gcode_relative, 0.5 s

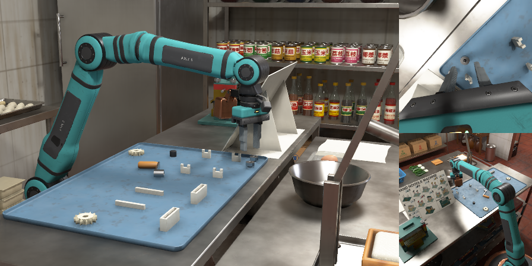R 874 -6 71, 0 0 -100, -43 -90 0, 41. Base. Camera 1422 -1436 495, -43 87 -25, 89 45 0

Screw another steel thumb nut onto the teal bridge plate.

G91 G1 X0.1 Y1.4 Z-1.3
